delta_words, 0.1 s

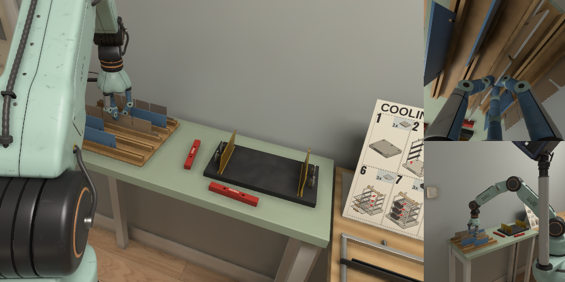R -248 493 820, 0 100 0, 35 0 94, 0, tips 0 -8 146, 5 5 145, -5 5 146. Base. Camera 528, 5 57 82, 100 -8 0

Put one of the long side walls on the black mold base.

R up 10 tipaway 0 open 38t500529479i469480470m531480469
